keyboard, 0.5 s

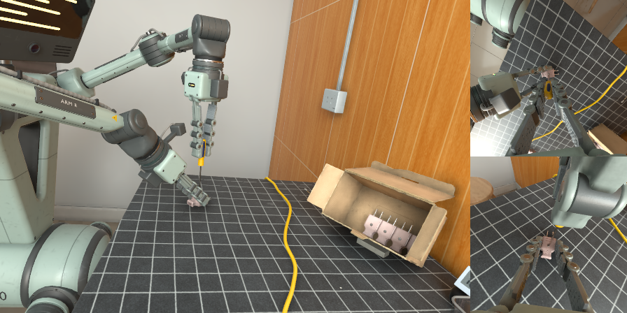R -60 289 627, 49 71 51, 73 0 -69, 28. L -56 177 633, 0 100 0, 63 0 78, 14. Camera 314, 3 29 96, 99 -10 0

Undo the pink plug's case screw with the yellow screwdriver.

R> x28 L> a1 f8 w1 x14
